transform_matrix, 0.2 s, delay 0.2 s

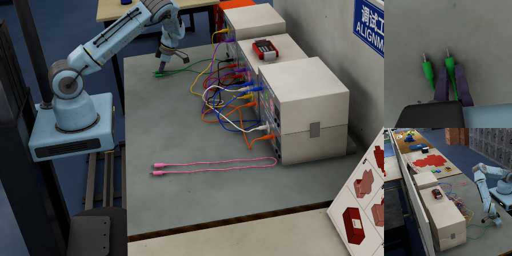R 395 364 15, -41 3 -91, 6 100 0, 11. Base. Camera 380 -1637 889, 5 86 -51, 99 -13 -11
matrix: -0.910 0.060 -0.411 0.395 0.053 0.998 0.028 0.364 0.412 0.003 -0.911 0.015; gripper: 0.011
base: 0.000 0.000 0.000

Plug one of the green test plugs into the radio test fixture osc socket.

matrix: -0.882 0.253 -0.397 0.399 0.229 0.967 0.107 0.354 0.411 0.003 -0.911 0.056; gripper: 0.000
